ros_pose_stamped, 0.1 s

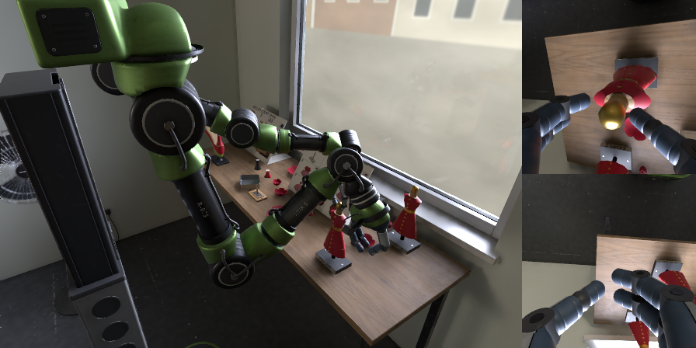R 476 -384 1188, 17 3 -98, -17 98 0, 7, tips 0 -13 145, 12 11 146, -12 11 147. L 667 -100 1078, -5 -29 -96, 15 94 -29, 49, tips 0 29 145, 12 -27 146, -12 -47 148. Base. Camera -52 -762 1737, 44 75 -49, 85 -52 -2
right_pose: {position: {x: 0.4755, y: -0.3838, z: 1.1875}, orientation: {x: -0.087, y: 0.992, z: 0.008, w: 0.088}}
right_gripper: {position: 0.0071}
right_thumb: {thumb_x: 0.0000, thumb_y: -0.0128, thumb_z: 0.1450}
right_index: {index_x: 0.0115, index_y: 0.0115, index_z: 0.1464}
right_middle: {middle_x: -0.0115, middle_y: 0.0113, middle_z: 0.1467}
left_pose: {position: {x: 0.6674, y: -0.1004, z: 1.0780}, orientation: {x: -0.079, y: -0.986, z: 0.149, w: 0.012}}
left_gripper: {position: 0.0489}
left_thumb: {thumb_x: 0.0000, thumb_y: 0.0291, thumb_z: 0.1453}
left_index: {index_x: 0.0115, index_y: -0.0269, index_z: 0.1464}
left_middle: {middle_x: -0.0115, middle_y: -0.0468, middle_z: 0.1476}
base: {forward: 0.0000, left: 0.0000, turn_left: 0.000}

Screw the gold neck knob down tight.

right_pose: {position: {x: 0.4774, y: -0.3809, z: 1.1877}, orientation: {x: -0.088, y: 0.992, z: 0.007, w: 0.088}}
right_gripper: {position: 0.0074}
right_thumb: {thumb_x: 0.0000, thumb_y: -0.0127, thumb_z: 0.1450}
right_index: {index_x: 0.0115, index_y: 0.0118, index_z: 0.1470}
right_middle: {middle_x: -0.0115, middle_y: 0.0113, middle_z: 0.1464}
left_pose: {position: {x: 0.6692, y: -0.0975, z: 1.0772}, orientation: {x: -0.078, y: -0.985, z: 0.150, w: 0.013}}
left_gripper: {position: 0.0403}
left_thumb: {thumb_x: 0.0000, thumb_y: 0.0294, thumb_z: 0.1454}
left_index: {index_x: 0.0115, index_y: -0.0274, index_z: 0.1465}
left_middle: {middle_x: -0.0115, middle_y: -0.0284, middle_z: 0.1468}
base: {forward: 0.0003, left: 0.0004, turn_left: 0.001}
